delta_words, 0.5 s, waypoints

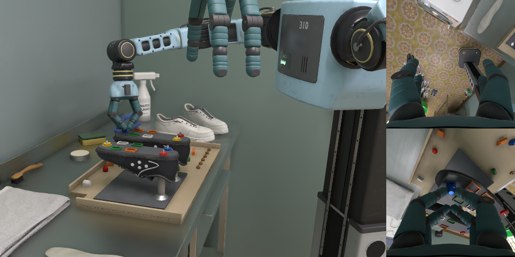R -192 332 1133, 7 98 -16, 91 0 41, 10, tips 19 -12 131, 19 14 131, -19 7 129, -19 -8 128. L 34 52 485, 0 100 0, -23 0 97, 112, tips 19 66 131, 19 -66 131, -19 -66 131, -19 66 131. Base. Camera 1413, 1 28 96, 100 -3 0

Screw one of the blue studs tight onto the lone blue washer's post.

R left 17 down 2 away 3 cw 58 close 10t500506498i500492497m500499499r500503500 L left 1 B500500500
